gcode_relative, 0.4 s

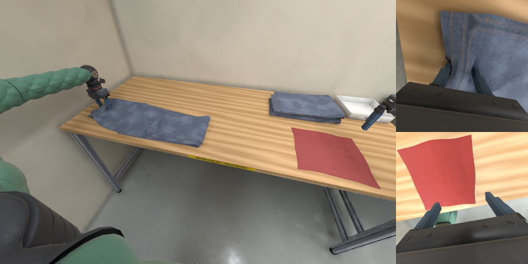R 747 -459 983, 0 -1 -100, 10 -100 0, 105. L 699 862 816, 0 -3 -100, 10 -99 3, 52. Base. Head 20 42. Camera 138 30 1338, 69 26 -67, 34 -94 0

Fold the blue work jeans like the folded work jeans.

T2 G91 G1 X-0.2 Y-5.2 Z-0.1 A0.3 B0.1 C0.0 S39.8
